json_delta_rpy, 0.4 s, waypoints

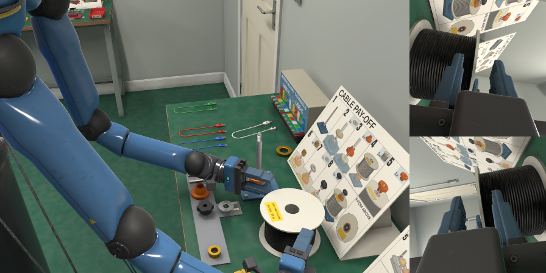R 623 -227 899, 59 81 0, 0 0 -100, 35. L 592 -17 900, 80 -59 0, 0 0 100, 35. Base. Camera 325 -858 1630, 10 83 -54, 99 -14 -4

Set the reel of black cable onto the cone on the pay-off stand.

{"right": {"position": {"x": 18.4, "y": 22.5, "z": -3.0}, "rotation": {"roll": 0.2, "pitch": 0.5, "yaw": -0.5}}, "left": {"position": {"x": 25.0, "y": -17.2, "z": -2.1}}, "base": {"forward": -0.1, "left": 0.0, "turn_left": 0.0}}
